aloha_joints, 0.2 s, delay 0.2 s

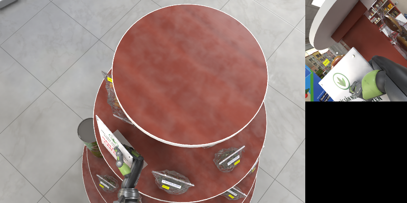R joints 138 131 87 110 105 47 -118, 380 -486 1248, 83 56 0, 56 -83 3, 0, tips 15 40 112, 24 55 111, 6 53 114, -12 52 110, -28 60 99. Torso joints 773. Camera 143 -573 2289, 34 -2 -94, -7 -100 0
[2.411, 2.281, 1.526, 1.912, 1.831, 0.824, -2.059, 0.00, 0.015, 0.040, 0.112, 0.024, 0.055, 0.111, 0.006, 0.053, 0.114, -0.012, 0.052, 0.110, -0.028, 0.060, 0.099, 0.773]

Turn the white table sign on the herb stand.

[2.396, 2.311, 1.518, 1.957, 1.791, 0.788, -2.023, 0.00, 0.024, 0.076, 0.090, 0.022, 0.037, 0.102, 0.005, 0.040, 0.107, -0.011, 0.047, 0.109, -0.028, 0.057, 0.099, 0.773]
